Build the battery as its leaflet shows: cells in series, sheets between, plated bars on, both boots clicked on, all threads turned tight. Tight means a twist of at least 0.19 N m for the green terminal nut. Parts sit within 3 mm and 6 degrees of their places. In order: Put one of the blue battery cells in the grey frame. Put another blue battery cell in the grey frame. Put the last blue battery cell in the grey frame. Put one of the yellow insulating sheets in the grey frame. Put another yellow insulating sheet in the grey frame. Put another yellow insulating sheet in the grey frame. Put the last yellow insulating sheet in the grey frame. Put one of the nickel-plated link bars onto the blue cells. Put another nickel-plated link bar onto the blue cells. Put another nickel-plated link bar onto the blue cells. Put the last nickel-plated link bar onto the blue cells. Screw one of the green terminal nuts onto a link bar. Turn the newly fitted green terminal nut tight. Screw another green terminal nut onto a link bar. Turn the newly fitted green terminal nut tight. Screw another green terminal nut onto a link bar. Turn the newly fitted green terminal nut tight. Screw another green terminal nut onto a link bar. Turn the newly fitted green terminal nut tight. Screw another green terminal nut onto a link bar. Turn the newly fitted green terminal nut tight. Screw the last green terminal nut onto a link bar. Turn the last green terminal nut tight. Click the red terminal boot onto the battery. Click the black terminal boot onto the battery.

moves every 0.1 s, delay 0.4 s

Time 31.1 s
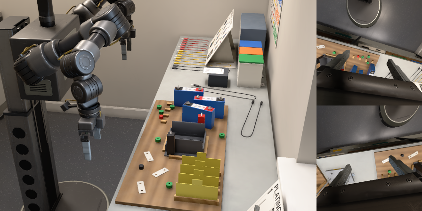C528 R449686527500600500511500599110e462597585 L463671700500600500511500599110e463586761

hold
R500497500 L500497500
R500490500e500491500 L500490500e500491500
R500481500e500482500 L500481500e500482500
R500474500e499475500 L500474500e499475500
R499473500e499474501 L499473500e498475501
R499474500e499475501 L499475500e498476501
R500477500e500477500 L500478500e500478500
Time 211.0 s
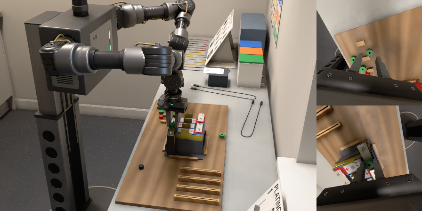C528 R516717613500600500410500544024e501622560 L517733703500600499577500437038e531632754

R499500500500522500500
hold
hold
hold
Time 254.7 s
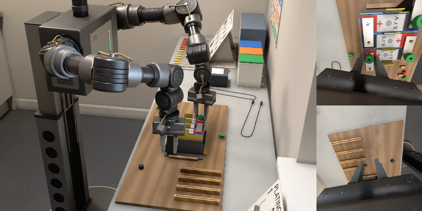C528 R512705551500600500401500511032e469613515 L546717630500600500406500533031e534616682

L500500501500440500500e501505502
L500500500500439500500e501501502
L499500500500440500500e500497500
L500500500500439500500
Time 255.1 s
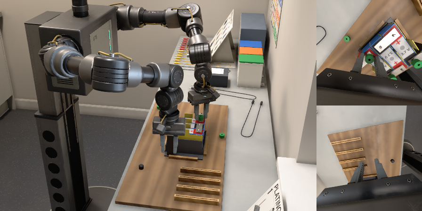C528 R512705551500600500401500511032e469613515 L546717630500600500411500454031e536622685

L500500500500439500500e500499500
L500500500500439500500e500499500
L500499500500438500500e500496500
L499500501500439500500e501501502
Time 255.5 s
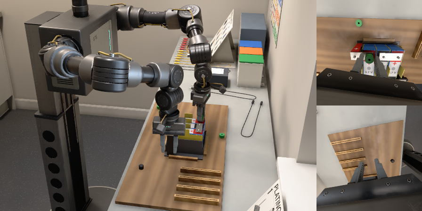C528 R511705551500600500401500511032e469613515 L546717630500600500473500404031e536624685

L499500501500439500500e500500500
L500501501500439501500e500499500
L500500500499438501500e500499501
L500500500500440500500e500500500
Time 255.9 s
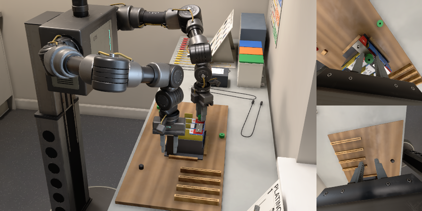C528 R512705551500600500401500511032e469613515 L547717630500600500551500414031e536624685

L500499500500445500500e500501500
L500499500500456500482
L500500500500487500500
L500500500500519500500
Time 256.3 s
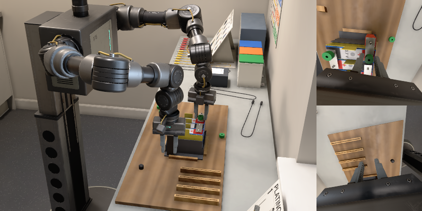C528 R512706551500600500401500511032e469613515 L546717630500600500598500479031e536624685

L500500500500544500500
L500500500500554500500e497485495
L500500500500558500500
L500500500500558500500
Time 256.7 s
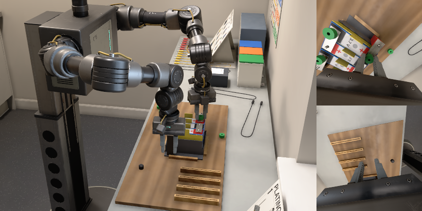C528 R511705551500600500401500511032e469613515 L546717630500600500598500519023e536625686

L500500500500558499500
L500500500500559499500e495485493
L500500500500559499500
L500500500500559500500
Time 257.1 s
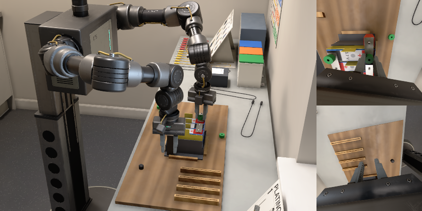C528 R511705551500600500401500511032e469613515 L546717630500600500587500451023e535620684

L500500500500558500500e497492496
L500500500500557500500e499497499
L500500500500557500500e499498499
L500500500500558500500e500500500
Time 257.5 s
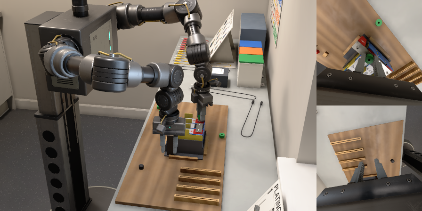C528 R511705551500600500401500511032e469613515 L546717630500600500527500404022e533615682

L500500500500559499500e500500500
L500500500500557500500e500500500
L500500500500552500500e501502502
L500500501500544499500
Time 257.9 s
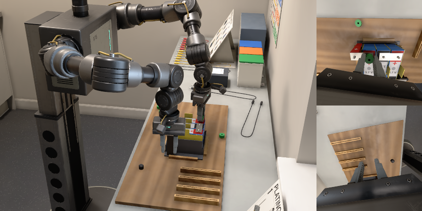C528 R512705551500600500401500511032e469613515 L546717630500600500453500412022e533613680

L500500501500537499500
L500500501500531500500e499497499
L500500501500526500500e501501502
L500500501500523500500e501503501
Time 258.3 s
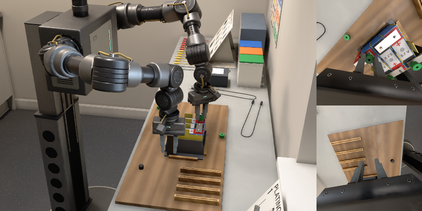C528 R511705551500600500401500511032e469613515 L546717630500600500407500464022e533613680

L500500501500520500500
L500500501500518500500
L500500501500517500500
L500500500500515500500
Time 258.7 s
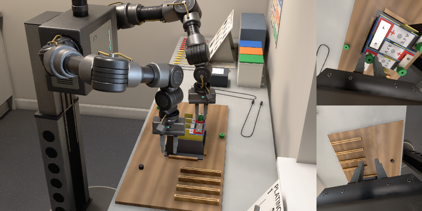C528 R511705551500600500401500511032e469613515 L546717630500600500400500501022e533613680

hold
L500500499500505500500
hold
hold
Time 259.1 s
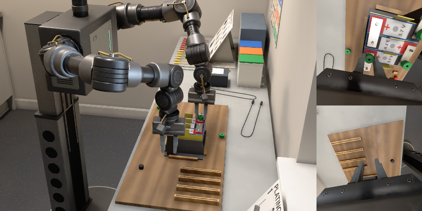C528 R511705551500600500401500511032e469613515 L546717630500600500403500523023e532613680

L500500500500502500510
L500500500500502500508
hold
hold
hold
